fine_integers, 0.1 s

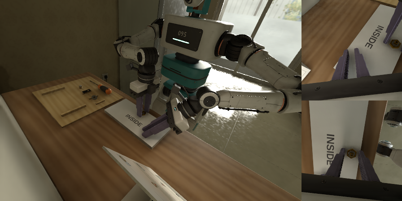R 429 70 33, -2 -1 -100, -100 -8 2, 37. L 501 171 34, 51 -48 -71, -69 -72 0, 16. Base. Camera 773 419 438, -61 -55 -57, -72 68 11
42936,7040,3308,22930,-21188,-211,3746,50126,17145,3381,24823,-9903,10138,1628,0,0,0

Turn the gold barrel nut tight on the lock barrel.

42940,7036,3307,25966,-17340,-350,3746,50009,17287,2606,24977,-9918,9944,1621,0,1,4
